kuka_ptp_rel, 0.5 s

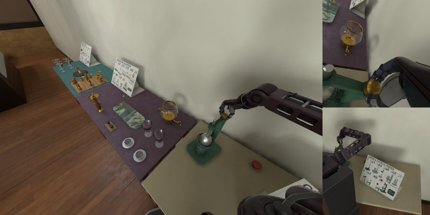R joints 45 92 -50 105 81 -55 19, 430 -432 295, -9 1 -100, 99 -4 -9, 24, tips 12 19 104, 20 56 106, 6 56 105, -8 34 49, -18 34 44. Torso joints 786. Base. Head -14 43. Camera 131 -24 713, 71 -18 -68, -25 -97 0

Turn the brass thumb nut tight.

PTP_REL {A1 0.73, A2 -5.25, A3 2.52, A4 5.84, A5 -18.44, A6 -20.75, A7 42.19}
GRIP(9.4)
SET_index({index_x -0.2, index_y -1.2, index_z -0.1})
SET_ring({ring_x -0.9, ring_y 0.9, ring_z -1.0})
SET_little({little_x -0.2, little_y 1.3, little_z -1.0})
